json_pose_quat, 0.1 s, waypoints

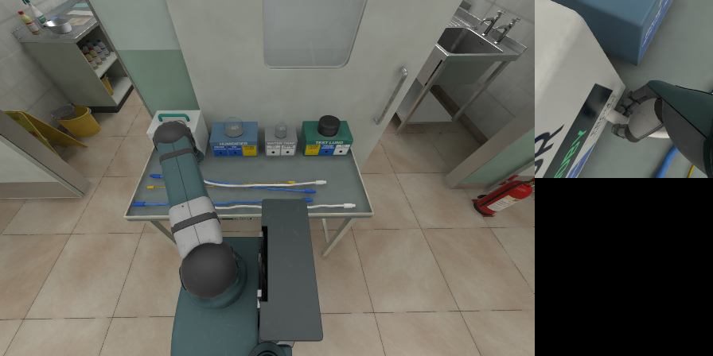R 359 -648 43, 70 -38 -60, -68 -9 -73, 19, tips 14 29 124, 25 65 126, 6 62 126. Base. Head -90 54. Camera -60 99 885, 0 -58 -81, -100 0 0
{"arm": {"position": [0.359, -0.648, 0.043], "rotation": [0.145, -0.605, 0.660, -0.421], "gripper": 0.019, "thumb": [0.014, 0.029, 0.124], "index": [0.025, 0.065, 0.126], "middle": [0.006, 0.062, 0.126]}, "base": [0.000, 0.000, 0.000], "head": [-1.570, 0.949]}

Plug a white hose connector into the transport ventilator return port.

{"arm": {"position": [0.358, -0.647, 0.044], "rotation": [0.146, -0.609, 0.658, -0.418], "gripper": 0.023, "thumb": [0.014, 0.026, 0.124], "index": [0.025, 0.067, 0.126], "middle": [0.006, 0.065, 0.126]}, "head": [-1.567, 0.949]}
